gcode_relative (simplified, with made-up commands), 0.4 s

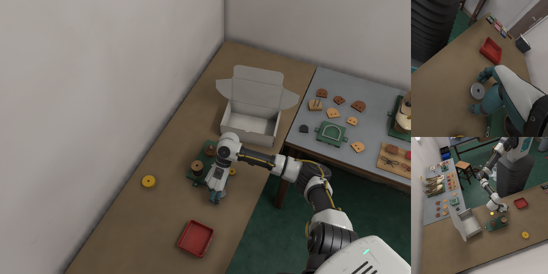R 381 -436 815, 0 0 -100, 17 99 0, 66, tips 15 6 124, 24 88 125, 6 87 125, -10 41 61, -22 41 54. Base. Camera 204 145 2051, 21 -54 -82, -95 -30 -4

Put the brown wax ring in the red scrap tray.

G91 G1 X-0.1 Y-0.3 Z6.2 A0.0 B0.0 C0.0 S67.2
M100 (index) -0.9 -0.9 0.2
M100 (ring) 0.1 0.1 2.2
M100 (little) 0.9 -1.4 2.8
